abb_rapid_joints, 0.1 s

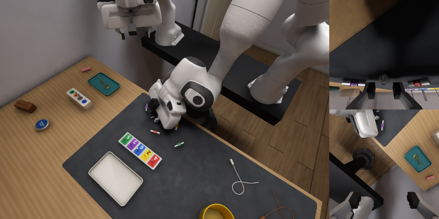R joints 88 -18 -59 131 -15 57 -191, 501 -139 254, 0 7 -100, 75 -66 -5, 80. L joints 38 35 -17 122 -56 -12 57, 603 56 22, 46 -23 -86, 45 89 0, 30. Camera 868 314 600, -45 -35 -82, -66 75 4
T_ROB_R: MoveAbsJ [87.6,-18.4,-59.0,131.4,-14.6,57.4,-191.4], vmax, fine, tool0;
T_ROB_R: g_MoveTo 80.0;
T_ROB_L: MoveAbsJ [37.6,34.6,-17.4,122.3,-55.7,-12.3,56.9], vmax, fine, tool0;
T_ROB_L: g_MoveTo 30.0;

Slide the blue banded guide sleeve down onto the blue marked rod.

T_ROB_L: MoveAbsJ [39.6,36.0,-19.4,121.9,-54.7,-13.8,57.1], vmax, fine, tool0;
